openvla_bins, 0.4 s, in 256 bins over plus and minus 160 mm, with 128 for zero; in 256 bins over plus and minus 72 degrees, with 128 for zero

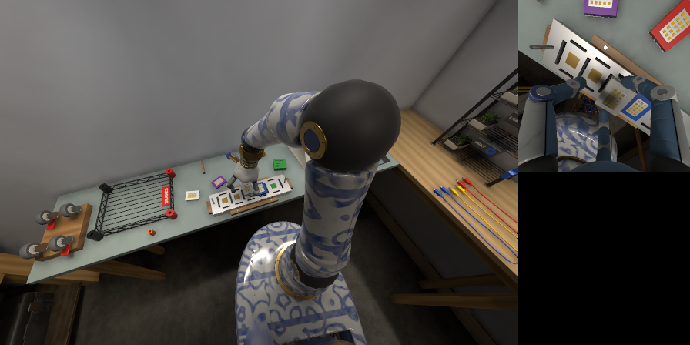R -63 61 686, -20 62 76, 91 -17 38, 61, tips 0 -37 147, 34 19 147, -34 20 147. Base. Camera 672, 0 -58 -81

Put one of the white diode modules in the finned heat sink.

132 131 131 128 130 131 83 128 128 128 128 128 128 128 128 128 128 128 128
